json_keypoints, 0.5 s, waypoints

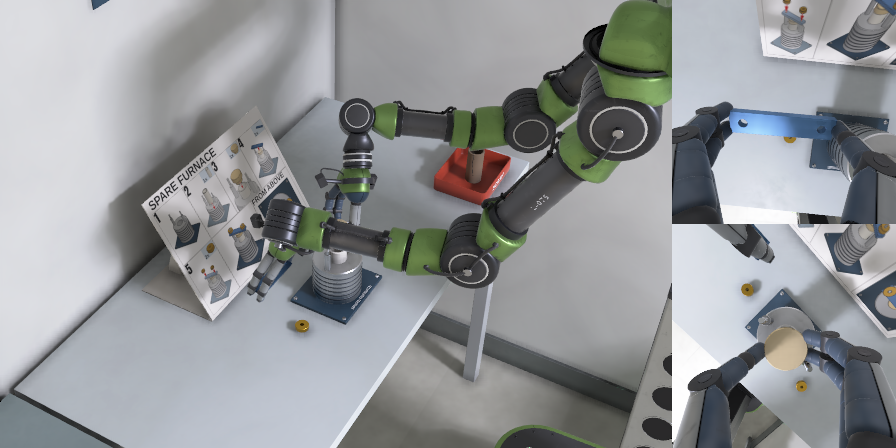R 605 102 188, 20 20 -96, 74 -67 1, 38, tips 0 -27 145, 12 28 146, -12 28 146. L 676 259 152, 32 2 -95, -4 -100 -4, 106, tips 0 60 146, 12 -63 147, -12 -63 147. Base. Camera -64 1462 1484, 34 -68 -65, -89 -45 1
{"right": {"points": [581.4, 78.4, 303.2, 584.0, 121.7, 187.6, 626.8, 83.1, 188.5], "thumb": [0.0, -26.8, 144.6], "index": [11.5, 27.7, 146.1], "middle": [-11.5, 28.0, 146.3]}, "left": {"points": [636.6, 255.8, 265.4, 673.2, 195.8, 149.6, 677.8, 321.4, 154.3], "thumb": [0.0, 60.3, 145.8], "index": [11.5, -62.6, 146.6], "middle": [-11.5, -62.6, 147.2]}, "base": [0.0, 0.0, 0.000]}

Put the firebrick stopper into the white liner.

{"right": {"points": [581.4, 78.0, 278.2, 590.1, 116.4, 162.9, 621.5, 88.3, 163.6], "thumb": [0.0, -13.0, 140.5], "index": [11.5, 15.3, 143.1], "middle": [-11.5, 14.6, 142.8]}, "left": {"points": [635.7, 255.8, 265.9, 672.6, 203.2, 150.4, 676.7, 313.9, 154.5], "thumb": [0.0, 34.2, 146.8], "index": [11.5, -40.6, 148.6], "middle": [-11.5, -40.6, 149.2]}, "base": [-0.1, 0.2, 0.000]}
